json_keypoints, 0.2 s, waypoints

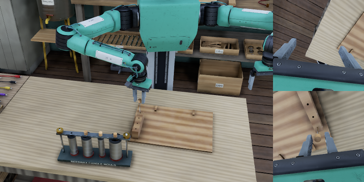R 513 -196 923, 1 0 -100, -46 -89 -1, 32. L 622 356 1048, 0 0 -100, 0 -100 0, 110. Camera 1808 -307 1923, -81 6 -59, 8 100 -1
{"right": {"points": [512.2, -196.6, 1043.4, 525.0, -173.1, 923.6, 501.4, -219.1, 923.2]}, "left": {"points": [622.7, 356.3, 1167.9, 622.4, 291.2, 1047.9, 622.4, 421.2, 1047.8]}}

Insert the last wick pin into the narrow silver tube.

{"right": {"points": [512.3, -196.5, 1043.3, 517.7, -187.1, 923.4, 508.7, -205.0, 923.3]}, "left": {"points": [622.8, 356.1, 1167.9, 622.5, 291.0, 1048.0, 622.5, 421.0, 1047.9]}}
